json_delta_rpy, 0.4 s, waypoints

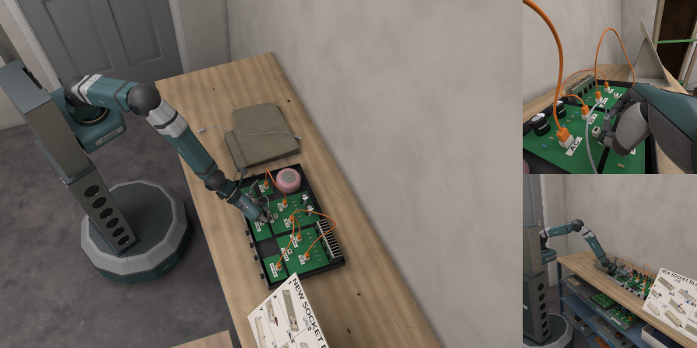R 319 -695 57, 63 -34 -70, -40 -91 8, 2, tips 18 34 107, 18 56 108, 6 45 62. Base. Camera -188 -1208 1410, 37 41 -83, 74 -67 0

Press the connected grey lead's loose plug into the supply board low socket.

{"arm": {"position": {"x": 1.0, "y": -0.4, "z": -4.5}, "rotation": {"roll": -0.5, "pitch": -0.2, "yaw": 0.4}, "grip": 0.00, "thumb": {"thumb_x": 0.9, "thumb_y": 6.4, "thumb_z": -3.5}, "index": {"index_x": 1.3, "index_y": -7.8, "index_z": -4.4}, "middle": {"middle_x": 0.0, "middle_y": -0.4, "middle_z": 0.3}}}
